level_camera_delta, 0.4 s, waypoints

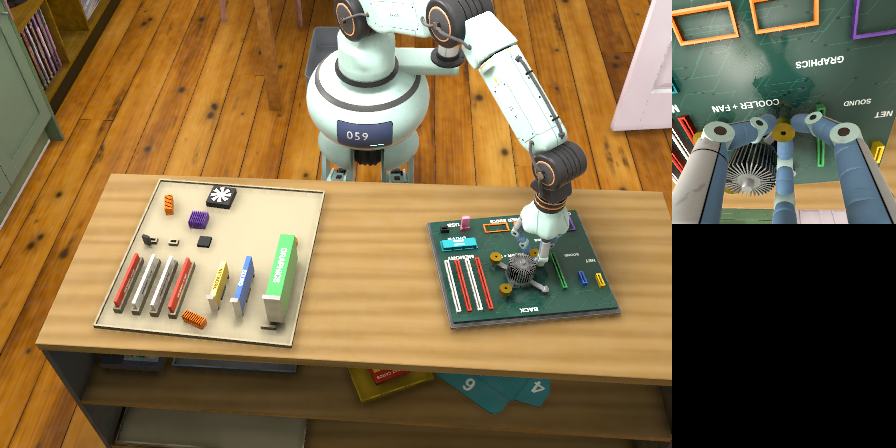R 379 1124 928, 0 100 0, 84 0 -54, 18, tips 0 -17 146, 14 8 146, -14 10 147. Base. Camera 1176, -3 74 67, 100 4 0

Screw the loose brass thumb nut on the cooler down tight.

R499499500499431500516t500490500i508505500m491504499 B499500500
